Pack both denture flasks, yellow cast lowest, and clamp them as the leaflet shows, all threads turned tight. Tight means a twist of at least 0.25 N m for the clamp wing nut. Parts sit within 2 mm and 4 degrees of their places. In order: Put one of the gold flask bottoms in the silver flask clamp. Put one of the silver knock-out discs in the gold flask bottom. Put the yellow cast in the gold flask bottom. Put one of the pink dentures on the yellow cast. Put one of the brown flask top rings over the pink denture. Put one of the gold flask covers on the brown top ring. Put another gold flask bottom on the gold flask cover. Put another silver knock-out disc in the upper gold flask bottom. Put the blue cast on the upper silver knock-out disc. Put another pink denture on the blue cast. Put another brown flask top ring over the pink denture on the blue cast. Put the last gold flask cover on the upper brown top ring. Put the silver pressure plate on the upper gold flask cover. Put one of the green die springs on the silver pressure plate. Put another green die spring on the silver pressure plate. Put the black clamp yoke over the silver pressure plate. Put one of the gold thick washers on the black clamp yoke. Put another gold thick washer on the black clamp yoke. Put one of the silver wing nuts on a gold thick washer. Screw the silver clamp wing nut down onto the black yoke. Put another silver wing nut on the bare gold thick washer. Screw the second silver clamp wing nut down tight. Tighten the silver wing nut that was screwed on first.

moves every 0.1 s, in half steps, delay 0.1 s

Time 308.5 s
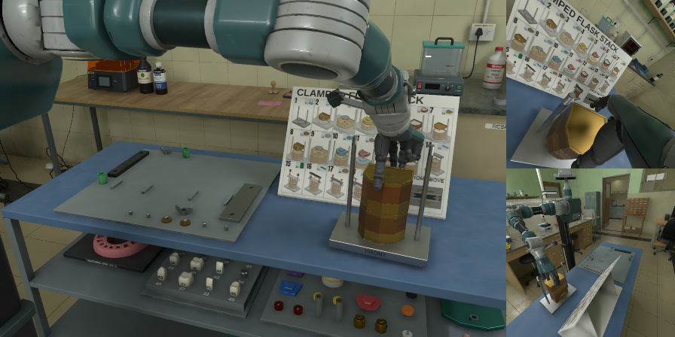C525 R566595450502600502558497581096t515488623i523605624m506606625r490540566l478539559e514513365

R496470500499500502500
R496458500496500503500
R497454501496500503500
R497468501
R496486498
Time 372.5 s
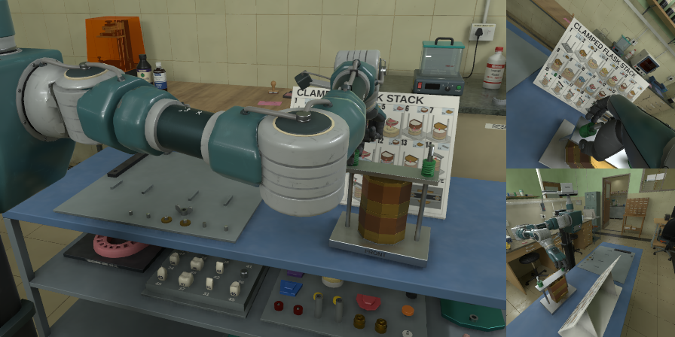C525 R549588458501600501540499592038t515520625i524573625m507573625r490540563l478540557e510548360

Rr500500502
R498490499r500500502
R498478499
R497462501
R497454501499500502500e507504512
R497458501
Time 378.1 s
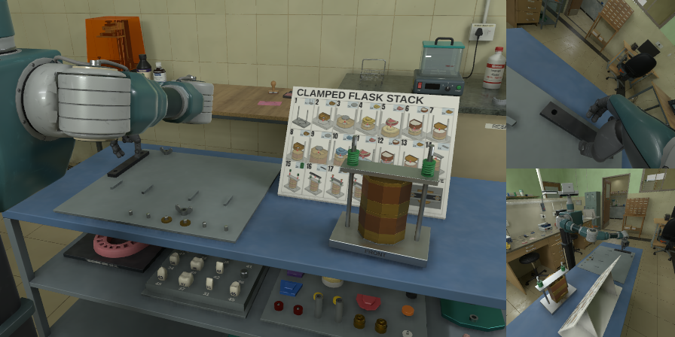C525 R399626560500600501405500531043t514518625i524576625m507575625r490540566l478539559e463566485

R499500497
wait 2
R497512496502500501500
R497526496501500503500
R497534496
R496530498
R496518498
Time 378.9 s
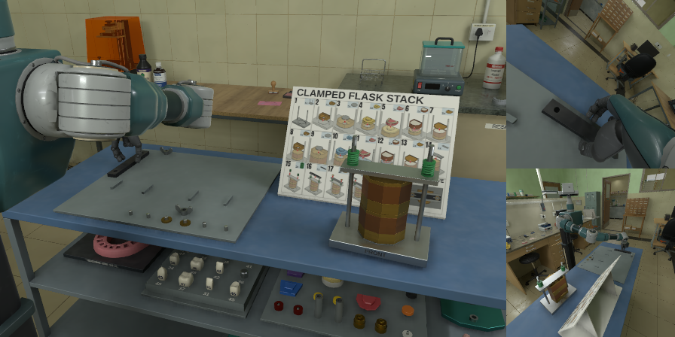C525 R399631560499600501405499531043t514518625i524576625m507575625r490540566l478539559e462568484

hold
hold
R499504497
R499502497
Rt501501500
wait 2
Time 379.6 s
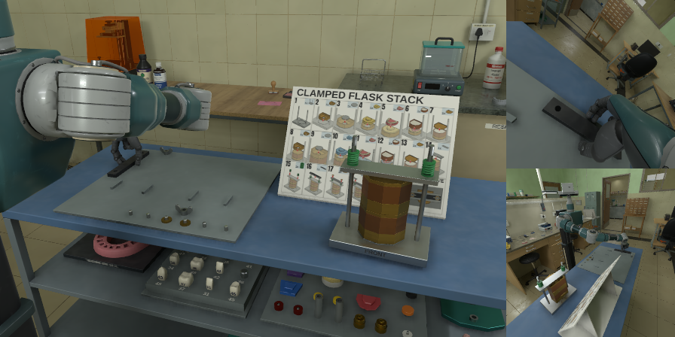C525 R399632560499600501405499531043t515518624i524576625m507575625r490540566l478539559e461569484

Rt500506500i500496500m500496500
Rt500505500
Rt500505500i500496500m500496500
Rt500505500i500496500m500496500
Rt500505500i500496500m500496500
Ri500496500m500496500
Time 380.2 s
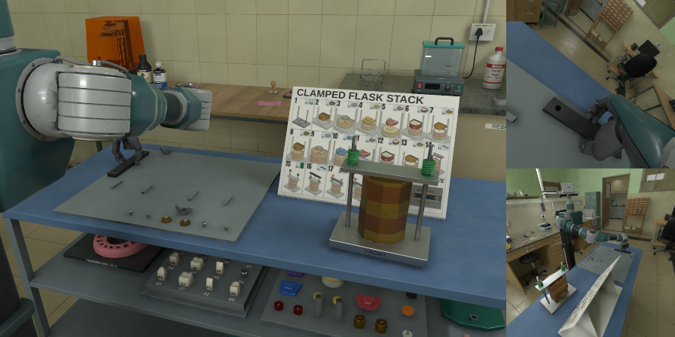C525 R399632560499600501405499531034t515521625i524571625m507570625r490540566l478539559e461569484

Rt500506499i500496500m499500500
R499502497t500506499i500496500m500501500
Rt500506500i500501500
Rt500501500i500499500m500499500
Rt501510498i499494499m500494499r500500499
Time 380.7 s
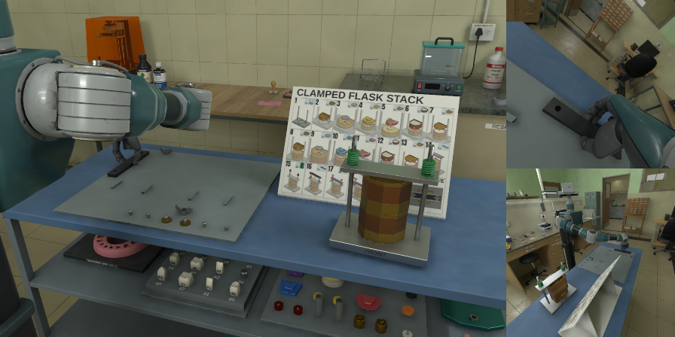C525 R399632560499600501405499531029t515526625i524569626m506570625r490540566l478539559e461569484

Rt502519494i499488497m499489497r500500497l501500498
Rt503527490i498484495m499487495
Rr500500497l501500497
Rt503527490i498484495m500487495r500500497
Rl500500498
R499500497r500500497l500500498
Rl500500498
R499498497
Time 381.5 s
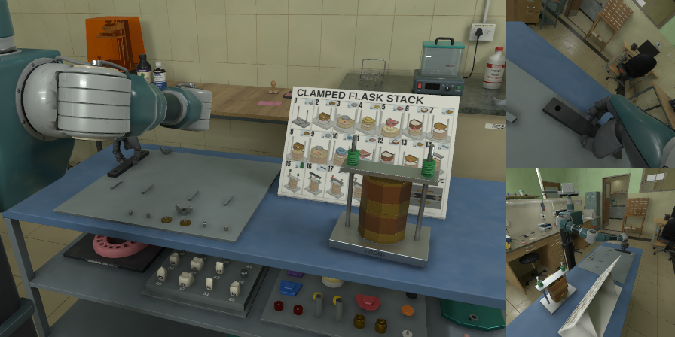C525 R399632560499600501405499531024t515528624i524567625m507567625r490540560l479540555e461569484

Rr500501497l500501498
hold
R499496497
Rr500501499l500501498
R499492497
R496490498
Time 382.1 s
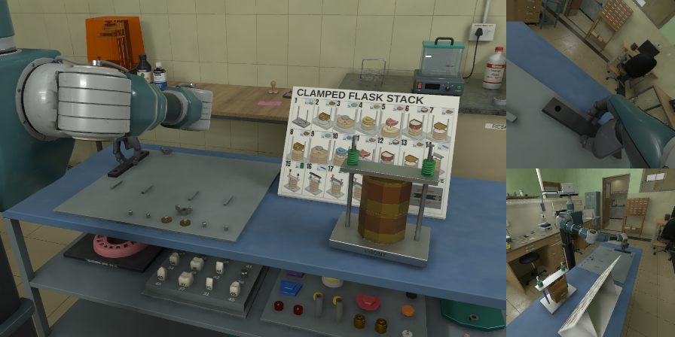C525 R399632560499600501405499531024t515528624i524567625m507567625r490541557l478541552e462569484

R496486498r499501499
R496486498
hold
hold
R499492497
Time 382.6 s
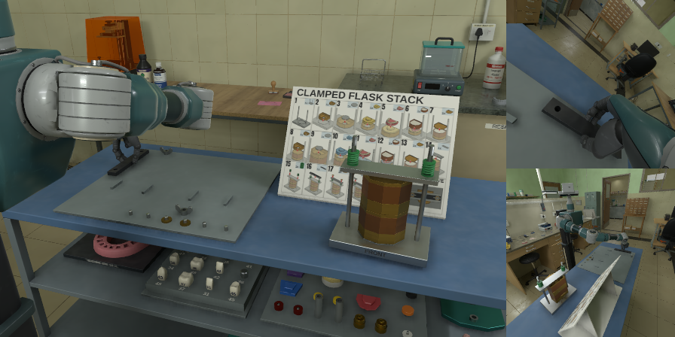C525 R399631560499600501405499531024t515528624i524567625m507567625r490542556l478541551e462569484

hold
hold
R497472496
R499448497
R511422492499504497500e530452501
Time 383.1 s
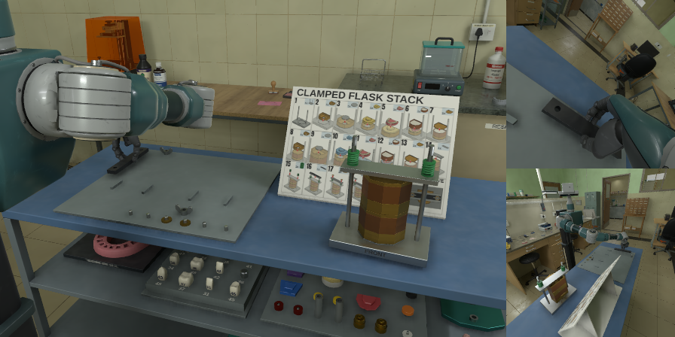C525 R399627560499600501405499531024t515528624i524567625m507567625r490542556l478541551e463568484

R530420479497510496500e551450495
R555430464498516499500e581454479
R577448450500522500500e601468459
R589460443500526500500e608470445
R590460441500526500500e599472441
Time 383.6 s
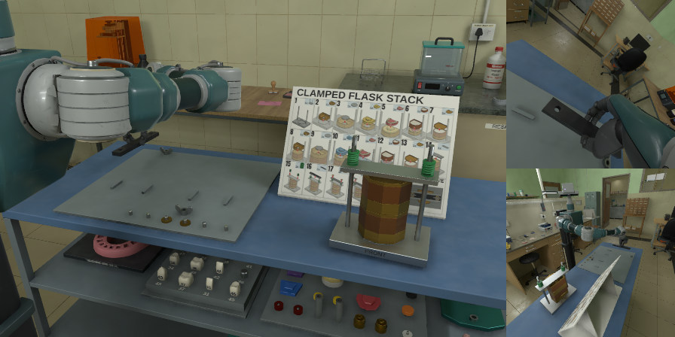C525 R411612552500600501410500543024t515528624i524567625m507567625r490542556l478541551e479557480

R588462440498524499500e590466436
R585462441498524499500e584468429
R585460443500526500500e578472424
R586460443500526500500e571478421
R586460444498526499500e563478419
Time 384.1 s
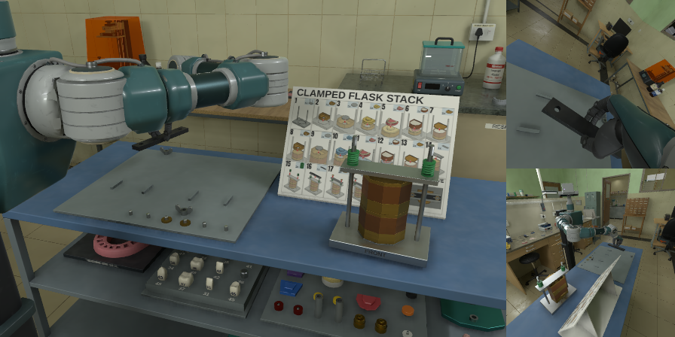C525 R434603537500600501421499562024t515528624i524567625m507567625r490542556l478541551e503549462

R587460442498524499500e558474415
R585460441498524499500
R587460442500526500500
R586460444500526500500
R586460444498526499500
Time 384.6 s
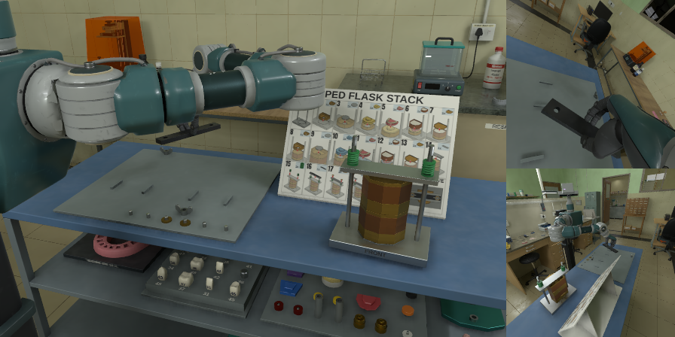C525 R456594523500600501437499578024t515528624i524567625m507567625r490542556l478541551e517544439

R585460443498524499500
R585460441498524499500e521490404
R585460441500524500500e516488401
R587458442500526500500
R586460444498526499500
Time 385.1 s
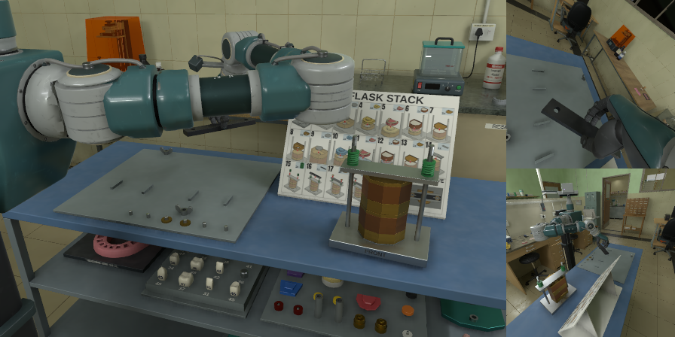C525 R479585508500600501455499589024t515528624i524567625m507567625r490542556l478541551e524541415

R585462443498526499500
R585460443498524499500
R585460441500524500500
R587458442500526500500
R585460441498526499500
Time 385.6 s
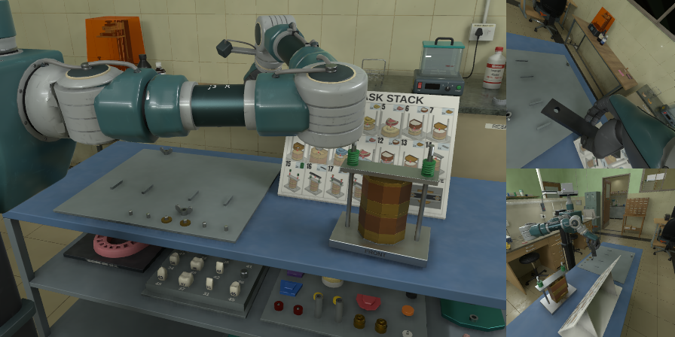C525 R501576494499600500476499597024t515528624i524567625m507567625r490542556l478541551e523542394

R585460443498526499500
R586462444501524498500
R587468442501526498500
R589474438498526499500
R589484438498526499500e484512459
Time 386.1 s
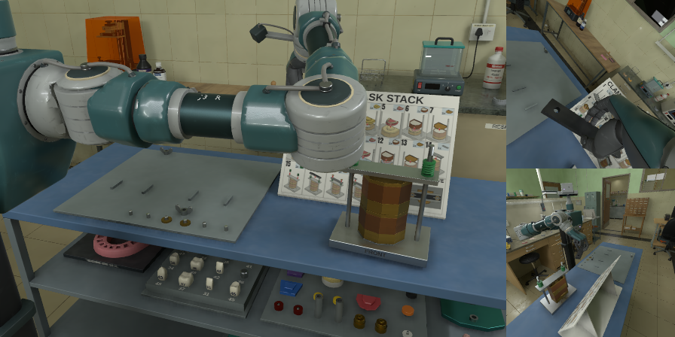C525 R523568479500600501499499600024t515528624i524567625m507567625r490542556l478541551e520544379

R591490439498526499500e484514464
R591494439500528500500e484514468
R591494439500528500500e486508473
R589496438501526498500e488508474
R589496438499526497500
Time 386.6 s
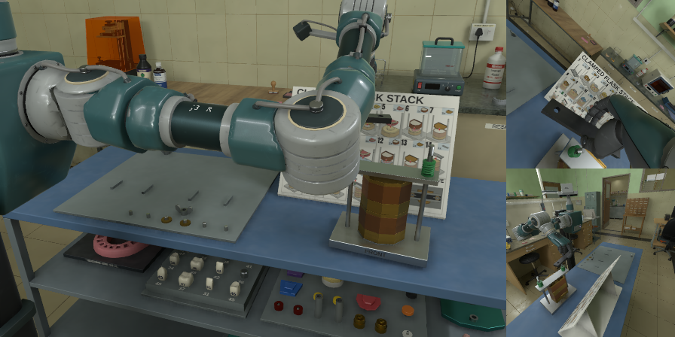C525 R547566464499600500522500598024t515528624i524567625m507567625r490542556l478541551e516546370

R586498439498526499500
R581500445498524499500
R556514462501518498500
R530526479501510498500
R507522490
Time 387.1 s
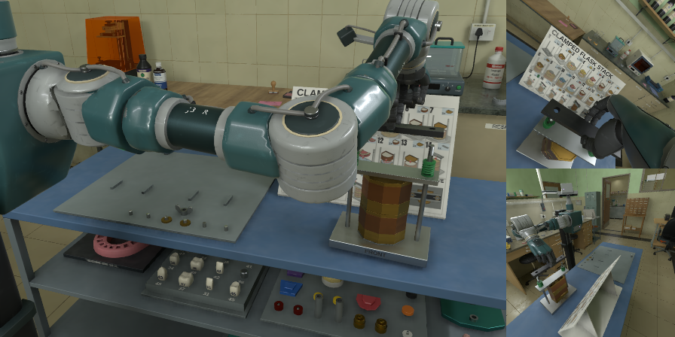C525 R567569451499600500540500592024t515528624i524567625m507567625r490542556l478541551e514547366

hold
R496496500
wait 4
R496494500
hold
hold
hold
